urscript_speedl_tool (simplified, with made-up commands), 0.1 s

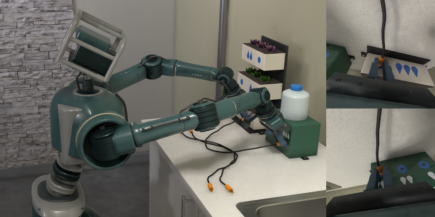R 442 732 1754, 47 87 14, -29 0 96, 13. L 353 735 2019, 47 87 14, -29 1 96, 13. Base. Camera 791, 0 33 94, 100 -2 0

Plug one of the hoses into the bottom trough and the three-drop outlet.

right: speedl(in_tool([0.045, 0.005, -0.035, 0.00, 0.12, 0.00]), a=5)
right: rq_move(254)
left: speedl(in_tool([0.044, -0.001, -0.033, 0.00, 0.10, 0.00]), a=5)
left: rq_move(255)
set_base([0.007, 0.000, 0.00])
